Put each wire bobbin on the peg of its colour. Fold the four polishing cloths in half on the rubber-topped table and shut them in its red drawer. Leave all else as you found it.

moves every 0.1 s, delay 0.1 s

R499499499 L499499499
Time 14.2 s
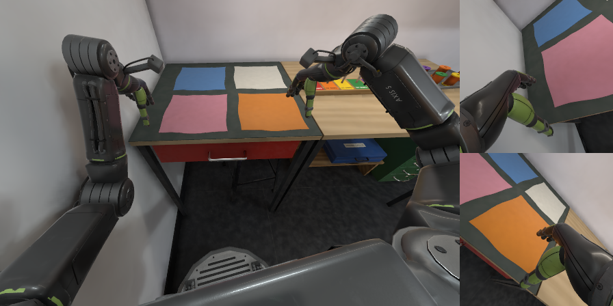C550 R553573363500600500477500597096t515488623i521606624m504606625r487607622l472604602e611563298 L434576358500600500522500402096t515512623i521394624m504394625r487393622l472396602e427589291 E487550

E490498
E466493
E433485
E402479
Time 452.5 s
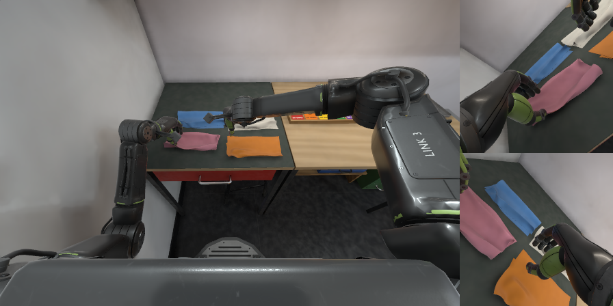C554 R500622368499600506475494597038t515521624i521573625m504573625r487574621l472575610e572545313 L446624360503598519480519404036t515478624i521428625m504427625r487427621l472425610e427622264 E500554

R528496491 L523504473506498499500t500499500r500501500l500501500e495507470
R529497490 L525505472506498499500i500501500m500501500e501507469
R529497491 L525505472506498499500i500501500m500501500r500501500e505507468
R528496491 L524506472506498499500t500495499i500502500m500501500e504505468
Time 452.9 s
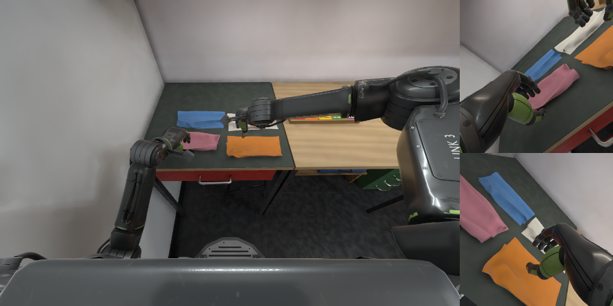C554 R512620364499600505475494597038t515521624i521573625m504573625r487574621l472575610e584543309 L456626349504596528484529406035t515478624i521428625m504428625r487428621l472426610e427626251 E500554

R528496491 L524506473506497499500t500499500i500500501r500501500l500501500e501503469
R527497491 L523506473506497498500i500501500m500501500e501501470
R526497492 L521507475506498499500t500501500e500500472
R524497493 L519511479505498499500t500501500e503499473
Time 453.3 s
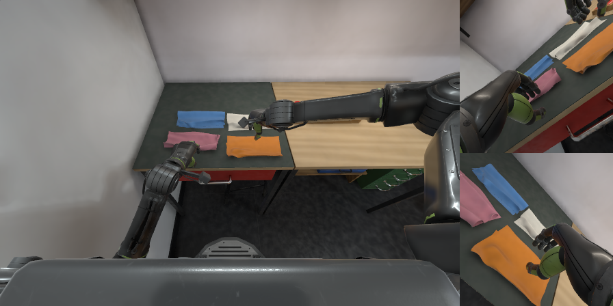C554 R524619361499600505475494597038t515521624i521573625m504573625r487574621l472575610e595541304 L466629337504593538488538408032t515476624i521429626m504429625r487429621l472427610e428627236 E500554

R522499494 L516514483504498499500l500501500e504498476
R520499495 L514516485504498500500e501498480
R520499495 L513517486504498500500t500499500r500501500e499498483
R520499495 L513518487504498499500m500501500e500498485
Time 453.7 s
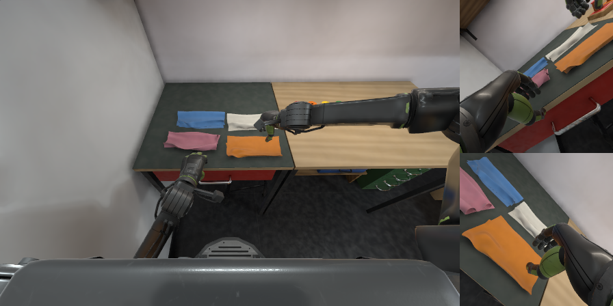C554 R534619359498600505475494597038t515521624i521573625m504573625r487574621l472575610e603541298 L474635330504590544491545411032t515476624i521430625m504430625r487429621l472427610e429626226 E500554

R519499495 L513517487505498499500m500501500e501497486
R518499495 L512517487504497500500t500495499i500503499e501497489
R516499496 L511516489503497500500t500500501i500501500e502498492
R512499497 L508516492503498500500t500501500e504499493
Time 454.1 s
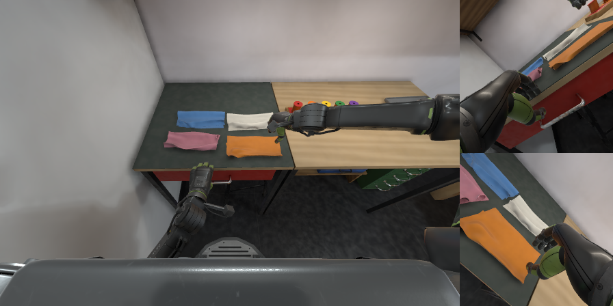C554 R543619357498600505475494597038t515521624i521573625m504573625r487574621l472575610e609540292 L479642325502586550495550414029t515475624i521430625m504431625r487430621l472428610e429625220 E500554

R508499497 L505516496502499500500e501500497
R505499498 L503515498502498500500t500501500e498501503
R503499498 L502514499502498499500e500501503
R502498498 L501513499501498499500e501501502
